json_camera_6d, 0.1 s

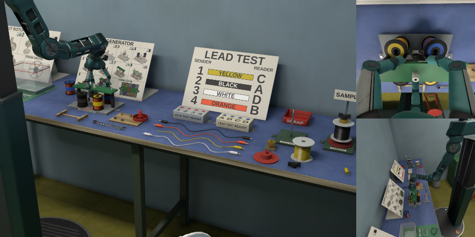R -394 -156 2149, 0 92 39, 56 32 -77, 65, tips 0 -37 150, 32 18 150, -42 24 152. Base. Camera 791, 0 -92 -39
{"arm": {"position": [-0.394, -0.156, 2.149], "rotation": [0.830, -0.221, 0.511, 0.557, 0.323, -0.765], "gripper": 0.065, "thumb": [0.000, -0.037, 0.150], "index": [0.032, 0.018, 0.150], "middle": [-0.042, 0.024, 0.152]}, "base": [0.000, 0.000, 0.000]}

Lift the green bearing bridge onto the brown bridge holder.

{"arm": {"position": [-0.394, -0.158, 2.148], "rotation": [0.830, -0.221, 0.511, 0.557, 0.323, -0.765], "gripper": 0.049, "thumb": [0.000, -0.021, 0.144], "index": [0.010, 0.005, 0.141], "middle": [-0.009, 0.005, 0.141]}, "base": [0.000, 0.000, 0.000]}
